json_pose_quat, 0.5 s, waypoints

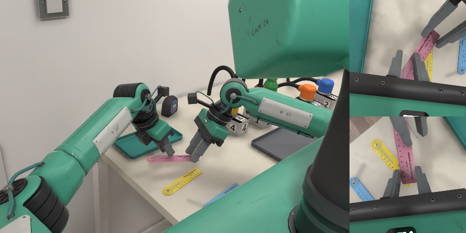R 548 -345 61, 20 42 -89, 90 -43 0, 29. L 598 -292 69, -11 -50 -86, -99 1 12, 21. Camera -5 254 626, 64 -60 -48, -65 -75 7
{"right": {"position": [0.548, -0.345, 0.061], "rotation": [0.127, -0.823, -0.516, -0.201], "gripper": 0.029}, "left": {"position": [0.598, -0.292, 0.069], "rotation": [0.224, 0.690, -0.673, 0.142], "gripper": 0.021}}

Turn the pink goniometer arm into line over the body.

{"right": {"gripper": 0.000}, "left": {"position": [0.582, -0.289, 0.069], "rotation": [0.194, 0.582, -0.772, 0.167]}}
